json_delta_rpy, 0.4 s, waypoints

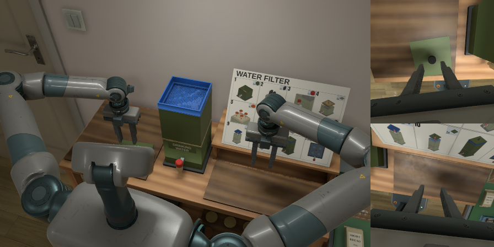R 535 -237 175, 0 0 -100, 6 -100 0, 46. L 518 285 123, 0 0 -100, 14 -99 0, 48. Base. Camera -257 -295 1175, 64 27 -72, 35 -94 -4

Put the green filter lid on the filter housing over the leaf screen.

{"right": {"position": {"x": 0.2, "y": -0.1, "z": 0.0}, "rotation": {"roll": 0.1, "pitch": 0.0, "yaw": 0.0}}, "left": {"position": {"x": 0.6, "y": 0.5, "z": -84.8}, "rotation": {"roll": -0.1, "pitch": -0.1, "yaw": 0.5}}, "base": {"forward": 0.0, "left": 0.1, "turn_left": 0.0}}
